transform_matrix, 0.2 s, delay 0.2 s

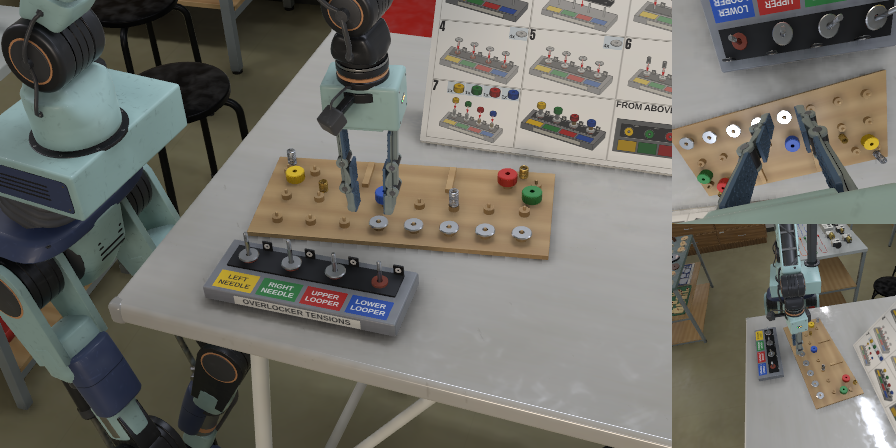R 509 18 76, 0 0 -100, -97 -25 0, 35. Base. Camera 1003 -885 870, -40 66 -63, 88 46 -8
matrix: 0.247 -0.969 -0.002 0.509 -0.969 -0.247 -0.004 0.018 0.003 0.003 -1.000 0.076; gripper: 0.035
base: 0.000 0.000 0.000

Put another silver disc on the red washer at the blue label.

matrix: 0.264 -0.965 0.000 0.508 -0.965 -0.264 0.002 0.034 -0.002 0.000 -1.000 0.070
